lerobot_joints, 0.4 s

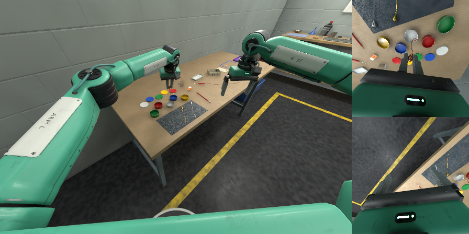R joints 108 53 -96 95 -78 97 -138, 604 -327 231, 0 0 -100, 0 100 0, 110. L joints 97 -3 -96 40 -93 83 -127, 806 -13 161, 23 6 -97, -18 98 1, 14. Torso joints 602. Camera 138 -8 546, 71 -5 -70, -7 -100 0
{"right_j1.pos": 108.2, "right_j2.pos": 53.0, "right_j3.pos": -96.0, "right_j4.pos": 95.3, "right_j5.pos": -78.4, "right_j6.pos": 97.4, "right_j7.pos": -137.5, "right_grip.pos": 100, "left_j1.pos": 96.7, "left_j2.pos": -2.5, "left_j3.pos": -95.8, "left_j4.pos": 40.2, "left_j5.pos": -92.5, "left_j6.pos": 83.4, "left_j7.pos": -126.6, "left_grip.pos": 13, "t1.pos": 601.8}

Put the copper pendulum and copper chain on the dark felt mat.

{"right_j1.pos": 108.2, "right_j2.pos": 53.0, "right_j3.pos": -96.0, "right_j4.pos": 95.3, "right_j5.pos": -78.4, "right_j6.pos": 97.4, "right_j7.pos": -137.5, "right_grip.pos": 100, "left_j1.pos": 98.0, "left_j2.pos": 4.6, "left_j3.pos": -96.1, "left_j4.pos": 61.7, "left_j5.pos": -93.0, "left_j6.pos": 84.4, "left_j7.pos": -111.9, "left_grip.pos": 0, "t1.pos": 601.9}
